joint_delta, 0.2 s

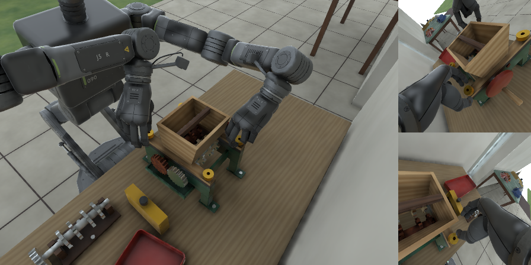R joints 132 20 -101 114 97 -110 143, 428 -101 969, -1 0 -100, 54 -84 0, 36, tips 15 21 125, 24 72 125, 6 73 126, -10 40 66, -22 39 59. L joints 96 11 -51 43 95 -102 -69, 614 72 945, 0 0 -100, 24 97 0, 36, tips 15 -21 124, 23 -72 125, 6 -72 125, -10 -40 66, -21 -39 60. Torso joints 176. Base. Camera 781 -344 1455, -39 53 -76, 78 62 3

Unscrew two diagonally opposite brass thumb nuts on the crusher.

R548411436449631530658501t500500500i500500500r500500499l500500501 L494502499505499505499501t500500500i500500500m500500500r500500500l500500500 B500500500
